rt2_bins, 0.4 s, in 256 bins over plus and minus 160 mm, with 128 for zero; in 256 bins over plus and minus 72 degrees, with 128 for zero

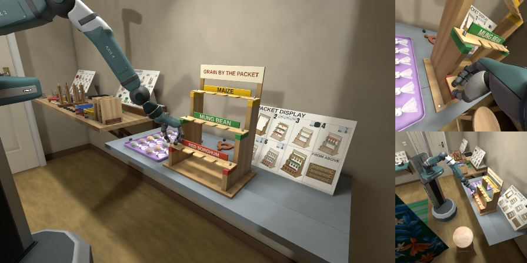R 669 209 131, 1 17 -99, 100 8 2, 19, tips 15 29 124, 24 62 124, 6 65 125. Base. Camera 815 -570 446, -4 94 -33, 100 6 4

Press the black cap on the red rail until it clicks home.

0 128 127 132 128 128 128 196 128 128 128 127 132 130 128 128 128 128 128 128
